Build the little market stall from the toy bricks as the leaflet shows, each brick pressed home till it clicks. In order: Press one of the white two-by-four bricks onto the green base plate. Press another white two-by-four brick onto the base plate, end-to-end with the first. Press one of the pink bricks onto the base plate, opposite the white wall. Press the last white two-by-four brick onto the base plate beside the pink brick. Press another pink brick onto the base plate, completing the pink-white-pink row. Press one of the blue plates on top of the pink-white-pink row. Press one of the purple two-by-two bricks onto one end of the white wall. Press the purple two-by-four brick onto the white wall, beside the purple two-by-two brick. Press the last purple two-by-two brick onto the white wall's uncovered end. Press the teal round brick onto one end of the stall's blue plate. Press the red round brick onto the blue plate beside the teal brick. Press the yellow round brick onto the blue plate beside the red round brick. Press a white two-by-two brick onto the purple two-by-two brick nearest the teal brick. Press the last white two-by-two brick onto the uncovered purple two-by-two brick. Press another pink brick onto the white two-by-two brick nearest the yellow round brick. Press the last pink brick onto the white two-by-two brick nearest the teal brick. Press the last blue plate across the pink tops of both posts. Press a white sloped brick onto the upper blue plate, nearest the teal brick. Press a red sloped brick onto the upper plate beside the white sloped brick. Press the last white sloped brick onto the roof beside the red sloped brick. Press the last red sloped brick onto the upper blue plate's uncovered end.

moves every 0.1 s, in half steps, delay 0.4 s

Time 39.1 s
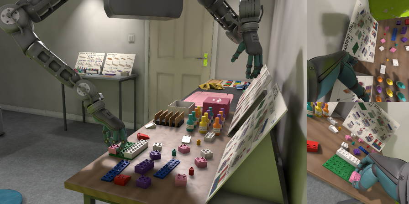C513 R466589463500600500591500459026t515526624i523567625m506567625r490540563e377482486 L587520501484588544470453583096t515512623i521394624m504394625r487393622e610481587

hold
R500508500498500497500t503533487r500501498
R498514501498500494500
R495520504498500494500
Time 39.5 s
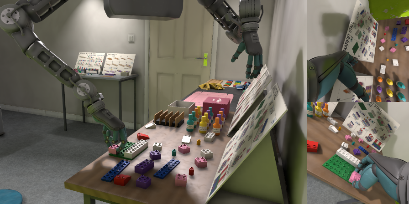C513 R466589463500600500591500459026t515526624i524567625m506567625r490541560e377482486 L587520501484588544470453583096t515512623i521394624m504394625r487393622e610481587

R495524504498500497500r500501499
R495526507498500497500
R495530507
R493528508
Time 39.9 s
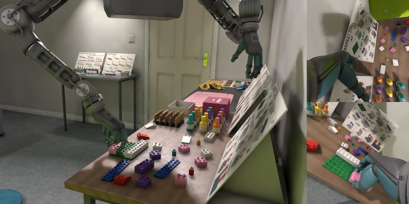C513 R467589462502600500591498459026t515526624i524566625m506566625r490542557e377483488 L587520501484588544470453583096t515512623i521394624m504394625r487393622e610481587

R495522507
R497510502502500506500
R498500501503500508500
R498498501
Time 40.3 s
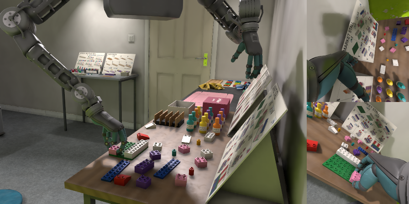C513 R467591463506600498591494459026t515526624i524566625m505566624r490543556e377484491 L587520501484588544470453583096t515512623i521394624m504394625r487393622e610481587

hold
hold
R500500500
Rt503527491i498487496m500488496
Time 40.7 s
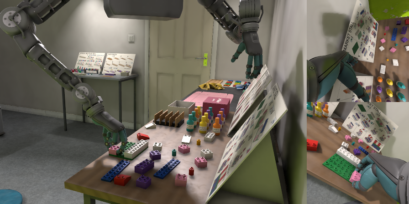C513 R467591462503600499591496459026t515525624i524566625m505566624r490543556e378484489 L587520501484588544470453583096t515512623i521394624m504394625r487393622e610481587

R500498500t501509498i499496499m500496499
R500496500t500499500i500501500m500501500
R500494500t500497500i500503500m500503500
R500490500t500496500i500505500m500505500
R500484500t500494500i500508500m500508500r500498504
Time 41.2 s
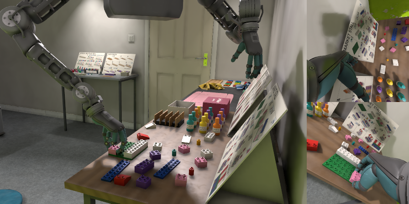C513 R466591463503600499591497459026t515525624i524566625m506566624r490543556e378483488 L587520501484588544470453583096t515512623i521394624m504394625r487393622e610481587

R500480500t500496500i500505500m500505500r500497506e493484488
R500474500t500499500r500498507e492482486
R500474500r500499505e490484490
R498484501m501500501r500500504e492490496
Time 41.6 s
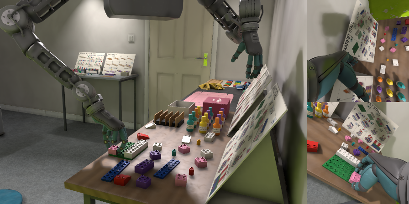C513 R467589463503600499591497459035t515521624i524570625m506570625r490543556e377483488 L587520501484588544470453583096t515512623i521394624m504394625r487393622e610481587

R500494500e499496498
hold
hold
R509496505t500494500i500506500m500506500
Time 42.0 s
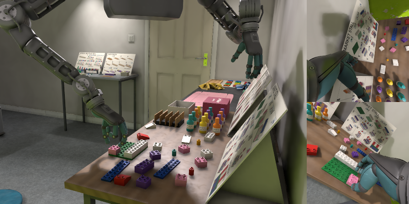C513 R466584463503600499591497459041t515519624i524574625m506574625r490540564e375479486 L587520501484588544470453583096t515512623i521394624m504394625r487393622e610481587

R523490510t500492500i500509500m500509500
R549492520i500507500
R570496531501502502500
R597498543
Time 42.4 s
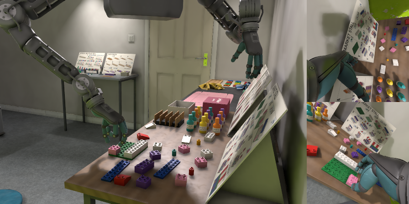C513 R467584463503600499591497459041t515519624i524574625m507574626r490540566e375479486 L587520501484588544470453583096t515512623i521394624m504394625r487393622e610481587

R616500551
R626500553498502501500
R627500555
R627498555501502502500e597566526
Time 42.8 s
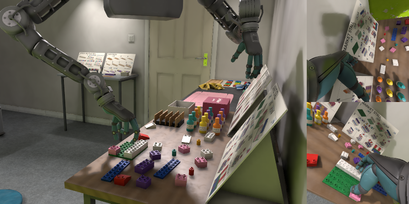C513 R478582468502600500591498459057t515511624i524582625m507583626r490540566e378484487 L587520501484588544470453583096t515512623i521394624m504394625r487393622e610481587

R626500553501502502500e603558524
R626500553e609552529
R625500555500502500500e613544533
R625498555500502500500e617534535
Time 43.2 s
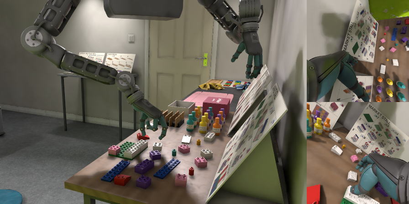C513 R500583477502600499591498458057t515511624i524582625m507583626r490540566e394499492 L587520501484588544470453583096t515512623i521394624m504394625r487393622e610481587

R626498553500502500500e620524536
R619500551500502500500e618512534
R608500547500502500500e610504533
R587504539e592496527
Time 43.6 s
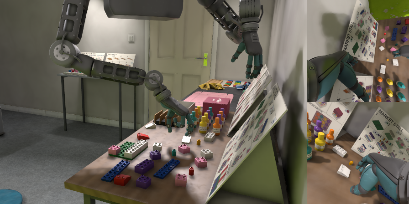C513 R529583490500600500590500456057t515511624i524582625m507583626r490540566e416510498 L587520501484588544470453583096t515512623i521394624m504394625r487393622e610481587

R566508529e573492509
R539514517500500500500e548492493
R519518508e529494488
R504518502e513496487
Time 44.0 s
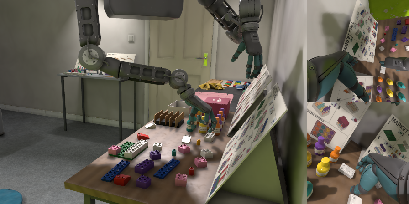C513 R553583500500600500589500455057t515511624i524582625m507583626r490540566e441513505 L587520501484588544470453583096t515512623i521394624m504394625r487393622e610481587

R501510502e507498487
R500504500e503500490
hold
hold
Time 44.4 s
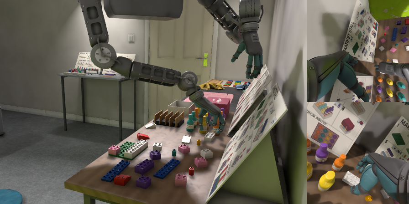C513 R561586503500600500589500455057t515511624i524582625m507583626r490540566e452511505 L587520501484588544470453583096t515512623i521394624m504394625r487393622e610481587

hold
hold
R499514498t500513500i500488500m500488500e507498489
R499528498500502500500e512494480
R499528498t500512500i500488500m500487500e514494482
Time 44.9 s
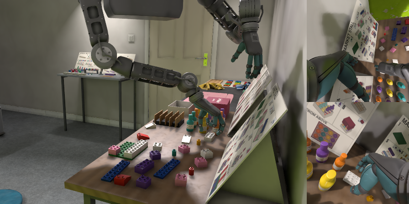C513 R561587503500600500589500455057t515511624i524582625m507583626r490540566e452511504 L587520501484588544470453583096t515512623i521394624m504394625r487393622e610481587

R500518500t500511500i500488500m500488500e510494487
R500510500t500509500i500495500m500494500
Rt501504498m500497498
R497504500501500502500t502519494i498493497m499492496r500500498
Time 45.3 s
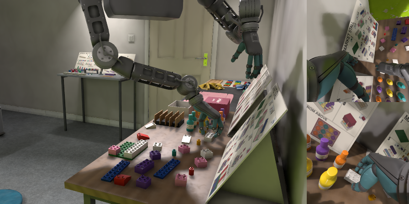C513 R560590503500600500589500455039t515520625i524573625m507574626r490540566e454511502 L587520501484588544470453583096t515512623i521394624m504394625r487393622e610481587

R497502500t504531488i498487495m499486493r500500497
R499494498t504534486i498484494m499484493
R497482500t504534487i498483495m499483493r500500497e495498484
R497462500r500500497e486500476
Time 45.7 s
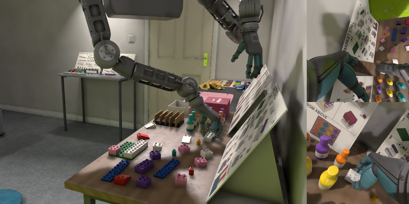C513 R561592503500600500589500454028t515524625i524567626m507567626r490540566e455510500 L587520501484588544470453583096t515512623i521394624m504394625r487393622e610481587

R489446496e473502475
R456448486r500501497e439504471
R419462475500498500500
R390484464
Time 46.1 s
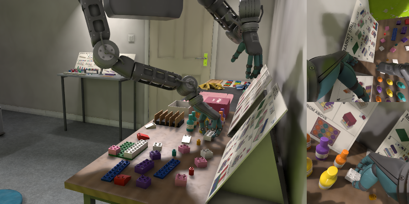C513 R560590503499600500589501454026t515527624i524567625m506567625r490540562e455510499 L587520501484588544470453583096t515512623i521394624m504394625r487393622e610481587

R381496462500498500500r500501498
R379502463500498500500
R378502461
R378500461501498502500r500501499
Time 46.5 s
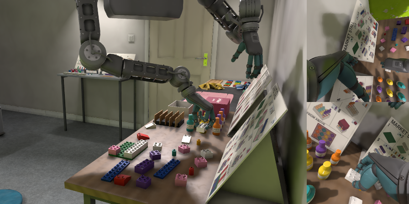C513 R549580499500600500589500455026t515526624i524567625m506567625r490541559e443510493 L587520501484588544470453583096t515512623i521394624m504394625r487393622e610481587

R379500463501498502500
R381502462500498500500
R381502462500498500500
R378502461e405434483
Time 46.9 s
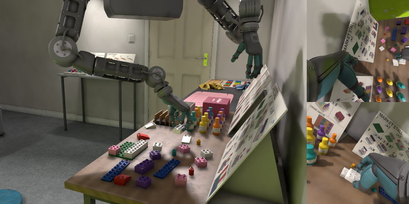C513 R524580492500600500590500456026t515526624i524567625m506567625r490542557e419507487 L587520501484588544470453583096t515512623i521394624m504394625r487393622e610481587

R381500462500498500500e414428484
R388502464
R398506468500498500500
R423516477
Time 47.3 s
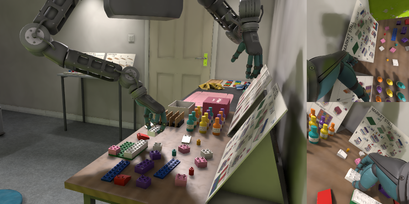C513 R499580484500600500590500457026t515526624i524567625m506567625r490543556e396497484 L587520501484588544470453583096t515512623i521394624m504394625r487393622e610481587

R448526482t503533487i498482494
R474530493
R489526496500500503500
R499518498
